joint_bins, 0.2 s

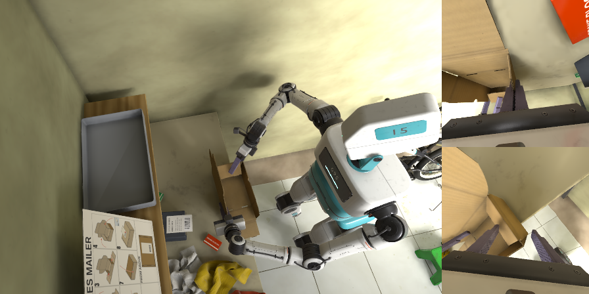R joints -2 61 -9 130 53 -75 93, 409 -290 826, 41 17 -90, -71 -56 -43, 91. L joints 47 1 -38 53 80 -71 107, 540 -120 824, -6 -83 -56, 100 -7 0, 2. Torso joints 345. Base. Camera 715 287 2235, -17 -44 -88, -95 32 2

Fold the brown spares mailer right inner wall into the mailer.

141 134 112 124 120 130 88 180 128 128 128 127 128 128 128 0 128 128 128 128
